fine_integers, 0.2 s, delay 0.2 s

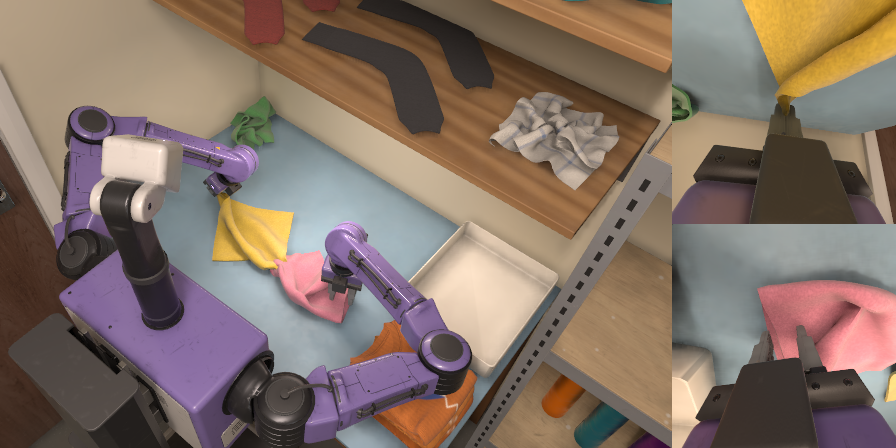R 447 -96 23, 0 -1 -100, -36 93 -1, 36. L 489 374 50, 2 58 -82, -100 5 0, 3. Base. Camera -197 -507 1189, 53 37 -76, 61 -79 4
44664,-9641,2280,-5786,30842,-105,3560,48913,37387,5012,-18194,19101,5823,344,0,0,0

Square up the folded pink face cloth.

44700,-9640,1711,-5786,30845,-101,3560,48917,37396,5010,-18182,19105,5822,259,1,-1,-5
